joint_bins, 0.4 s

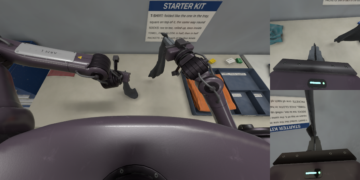R joints -2 38 -5 139 -15 -41 47, 534 -157 431, 95 30 -10, -30 95 0, 2. L joints 100 38 -114 130 -56 -49 -22, 471 66 248, 70 -18 -70, -24 -97 1, 3. Torso joints 842. Base. Head 0 63. Camera 118 -1 713, 45 0 -89, 0 -100 0

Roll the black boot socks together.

128 128 128 128 128 128 128 0 145 173 111 141 215 130 27 4 128 128 128 128 128 128
